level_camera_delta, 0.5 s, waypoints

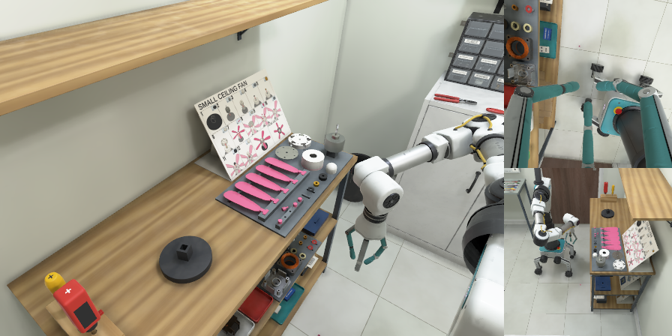R 330 825 587, 1 100 0, 53 -1 -85, 32, tips 0 -23 200, 19 11 200, -20 11 200. Base. Camera 1544, 0 61 79, 100 0 0

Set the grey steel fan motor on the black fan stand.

R506636494496501495501t500500500i500500500m500500500 B500500500
